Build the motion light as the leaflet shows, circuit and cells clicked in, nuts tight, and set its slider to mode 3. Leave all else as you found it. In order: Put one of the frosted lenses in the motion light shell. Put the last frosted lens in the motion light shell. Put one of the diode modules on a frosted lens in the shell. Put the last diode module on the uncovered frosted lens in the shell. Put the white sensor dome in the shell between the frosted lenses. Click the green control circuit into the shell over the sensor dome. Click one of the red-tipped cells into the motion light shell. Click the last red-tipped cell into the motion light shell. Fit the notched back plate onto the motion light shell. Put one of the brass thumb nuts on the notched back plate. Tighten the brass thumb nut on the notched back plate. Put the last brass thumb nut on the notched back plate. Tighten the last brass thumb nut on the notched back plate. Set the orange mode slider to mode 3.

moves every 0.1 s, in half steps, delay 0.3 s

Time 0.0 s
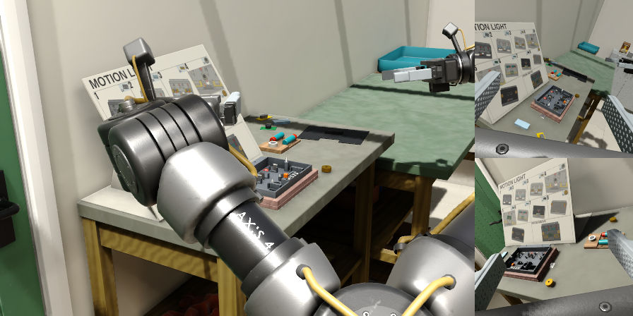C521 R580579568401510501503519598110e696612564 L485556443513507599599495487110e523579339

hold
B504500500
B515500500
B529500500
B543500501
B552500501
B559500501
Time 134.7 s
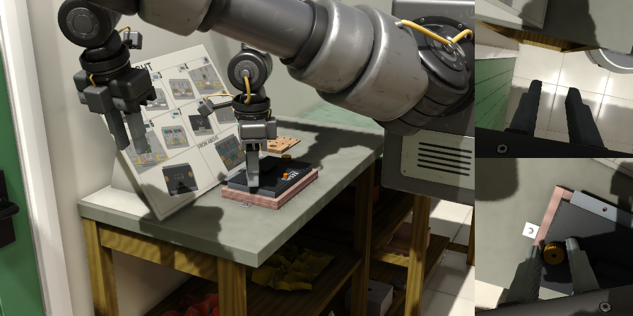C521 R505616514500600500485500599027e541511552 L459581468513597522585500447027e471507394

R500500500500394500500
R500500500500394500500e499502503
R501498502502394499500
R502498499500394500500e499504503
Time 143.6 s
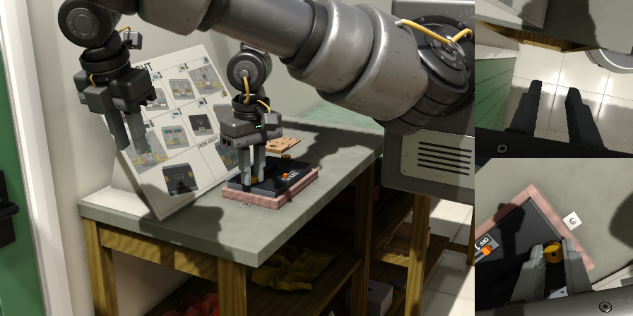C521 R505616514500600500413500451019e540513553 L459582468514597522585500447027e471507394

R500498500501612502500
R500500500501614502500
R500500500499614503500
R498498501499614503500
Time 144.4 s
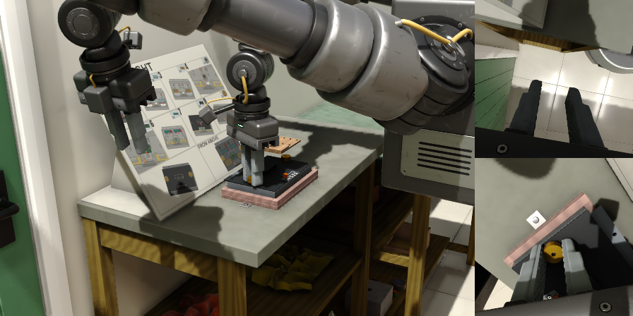C521 R506616514500600500457500590019e539524560 L459582468513597522585500447027e471507394

R499498503500614500500e500500500
R499498503501614502500e501494497
R499498503501614502500e501498502
R498498501500614500500e500500500
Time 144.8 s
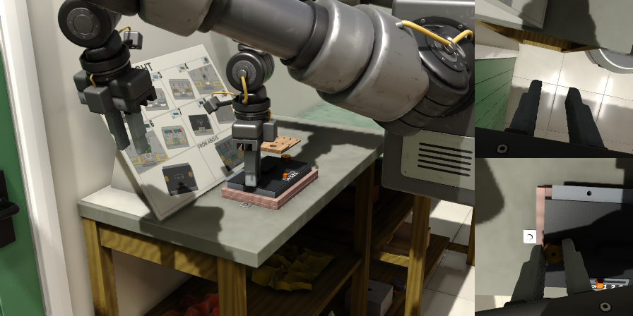C521 R506616513500600500526500596019e539525560 L460581468513597522585500447027e471507394

R498498501500614500500e501494497
R498500501500614500500
R499500503501614502500e500494496
R499498503500612500500
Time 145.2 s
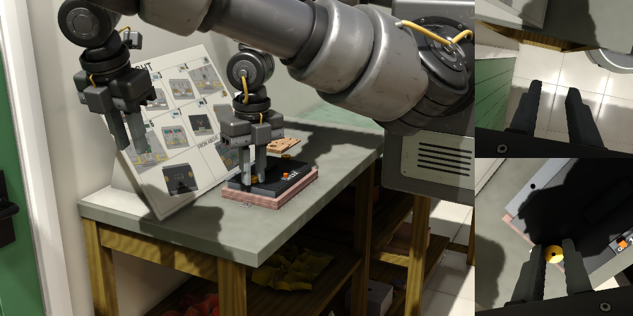C521 R506616514500600500593500537019e539525560 L459582468514597522585500447027e471507394

R499498503500602500500e501492497
R498498501500574500500e501488495
R500498500501550502500
R500498500501538502500
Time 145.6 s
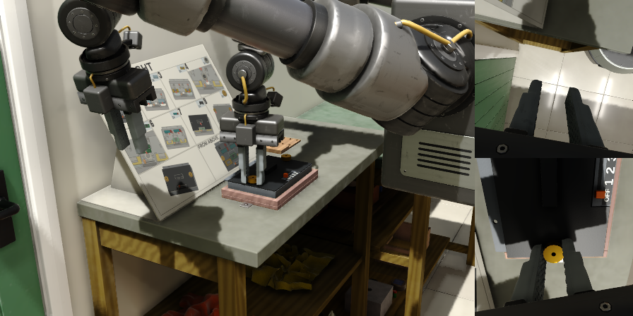C521 R506616514500600500590500457019e539525560 L459581468513597522585500447027e471507394

R500500500500538500500
R500500500500538500500
R500498500500548500500e500500500
R500498500500576500500e502492499
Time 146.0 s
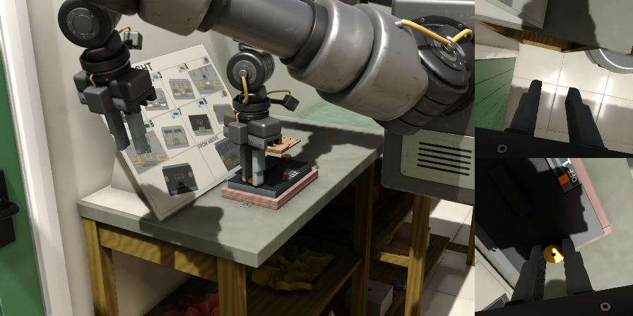C521 R506616514500600500564500423019e539525560 L459582468514597522585500447027e471507394

R500498500501582502510
R500498500500552500508
R501498502500518500500
hold
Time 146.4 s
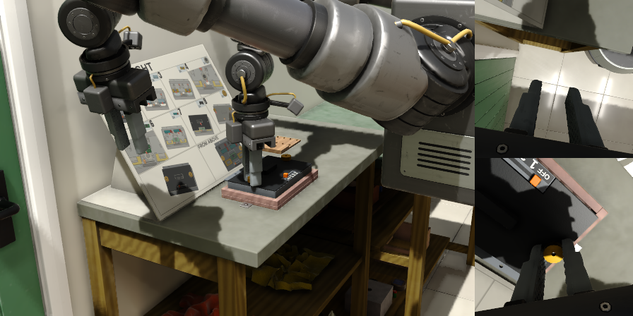C521 R506616514500600500530500404019e539525560 L459582468514597522585500447027e471507394

R502500499500482500500e501488495
R500500500500440500500
R500500500500404500500
R500500500500388500500
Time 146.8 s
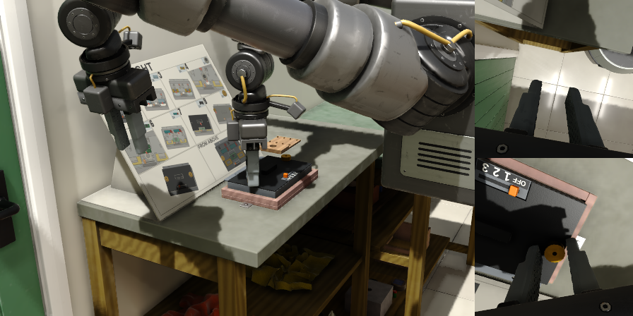C521 R506616514500600500507500400027e538526561 L459582468514597522585500447027e471507394

R502500499500386500500e503472486
R501500502500386500500
R500498500500386500500
R500498500500386500500e504474484
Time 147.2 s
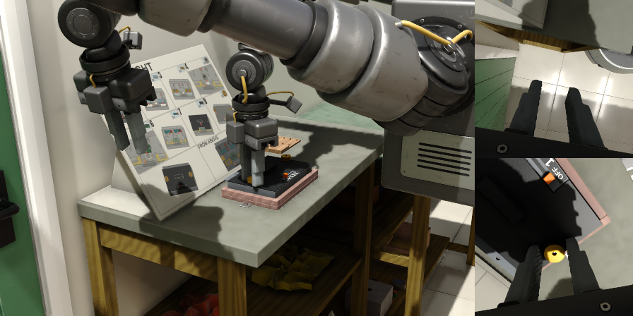C521 R505616514500600500561500420027e539522559 L459582468514597522585500447027e471507394

R500500500500396500500
R500500500500424500500
R502500499500450500500
R500498500500462500500
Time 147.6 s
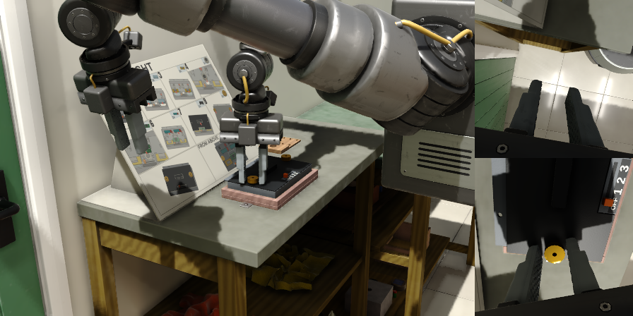C521 R505616514500600500599500490027e540516556 L459582468514597522585500447027e471507394

R500500500500462500500e504484491
R500500500500462500500
R502500499500452500500
R502500499500424500500e502492496
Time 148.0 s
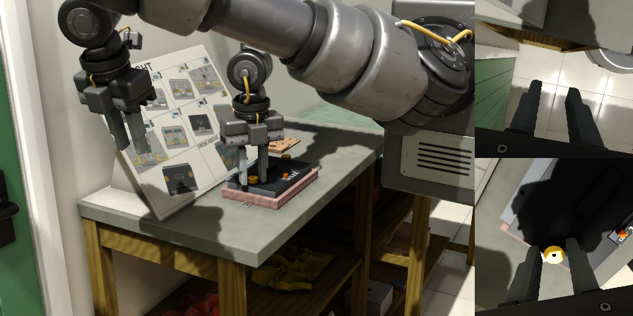C521 R506616514500600500594500534027e540514554 L459582468514597522585500447027e471507394

R501500502500398500500e501496497
R499500503500388500500e500502504
R500498500500386500500
R500500500500386500500e499502503
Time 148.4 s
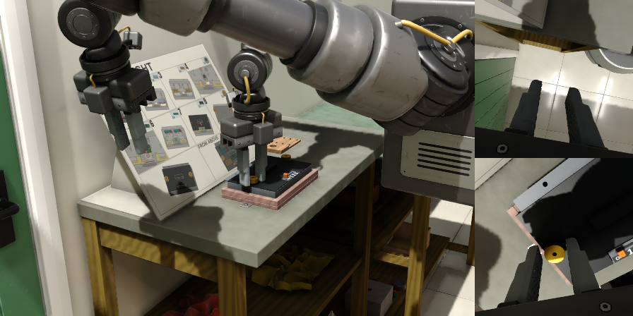C521 R506616514500600500574500567027e541511552 L459582468514597522585500447027e471507394

R500500500500386500500
R500500500500386500500e500504504
R500500500500384500500e501502502
R500498500500386500500e500504504
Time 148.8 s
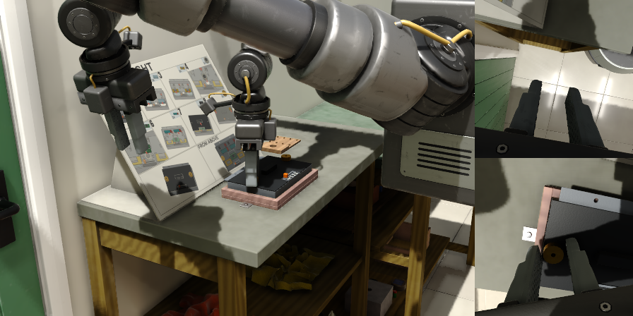C521 R506616514500600500502500600027e541511552 L459582468514597522585500447027e471507394

R501498502500386500500
R502500499500386500500e500498500
R500500500500386500500e499500498
R500500500500386500500e499504503
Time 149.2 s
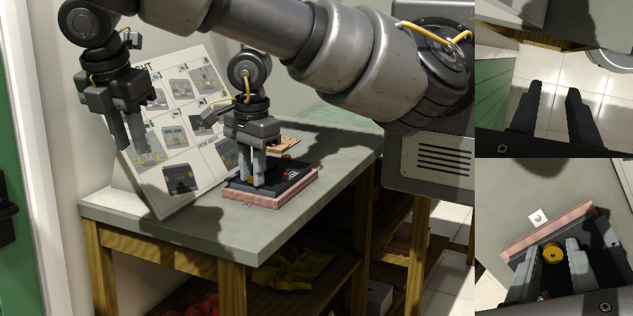C521 R505616514500600500428500570027e541511552 L459582468514597522585500447027e471507394

R500500500500384500500e499504503
R500500500500384500500e498502501
R501500502500386500500
R503500501502386499500
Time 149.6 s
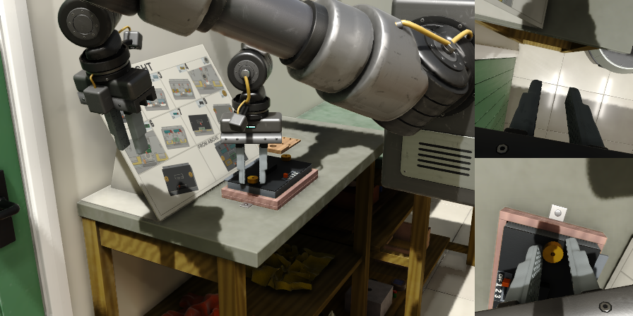C521 R505616514500600500400500495027e541511552 L459582468514597522585500447027e471507394

R502498499502402499500
R500498500500444500500
R500500500
hold
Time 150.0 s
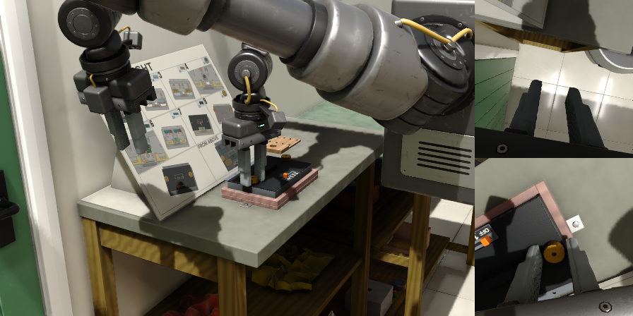C521 R506616514500600500428500430027e541509551 L459582468514597522585500447027e471507394

hold
R500500500500500500488
hold
hold
